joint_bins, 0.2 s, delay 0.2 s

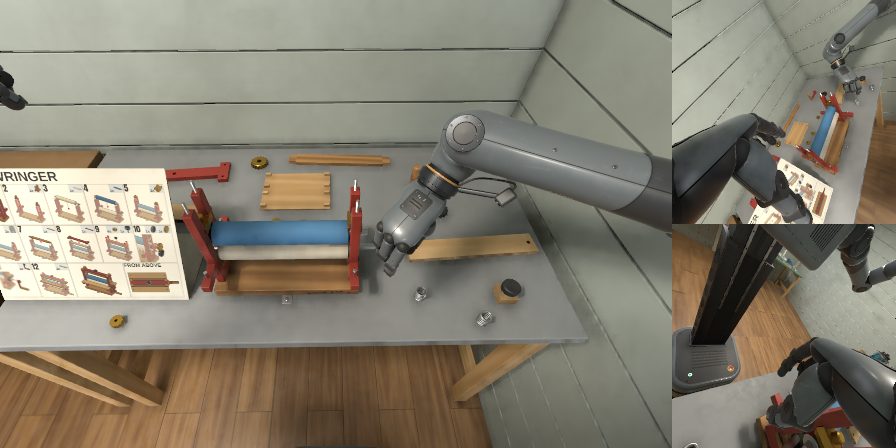R joints 57 66 -58 115 119 -75 -79, 440 -110 209, 3 8 -100, -65 76 4, 27, tips 17 16 124, 26 75 125, 6 44 75, -13 40 67. L joints 4 78 53 127 113 -104 8, 370 349 524, 1 -1 -100, -82 57 -1, 96, tips 17 13 122, 29 -106 123, 6 -107 125, -18 -107 121. Torso joints 692. Base. Head 0 50. Camera 127 0 682, 64 0 -77, 0 -100 0

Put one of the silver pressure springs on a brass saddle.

107 133 136 117 133 138 83 66 128 129 128 128 129 128 128 129 128 128 128 129 128 128 128 128 128 128 128 255 128 128 128 128 128 128 128 128 128 128 128 128 128 128 128 128 128 128
